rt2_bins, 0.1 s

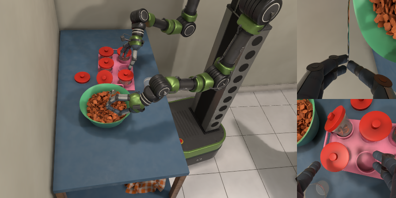R 518 -77 915, 40 10 -91, 1 -99 -10, 99, tips 0 -59 146, 12 57 147, -12 58 147. L 698 240 959, 94 -29 -18, -5 41 -91, 0, tips 0 9 144, 12 -5 146, -12 -6 146. Base. Camera 886 944 1839, -31 -59 -75, -93 35 11

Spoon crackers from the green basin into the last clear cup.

0 116 137 126 128 117 149 53 128 128 128 128 128 128 128 128 128 128 128 128 128 128 128 255 128 128 128 128 128 128 128 128 128 128 128 128
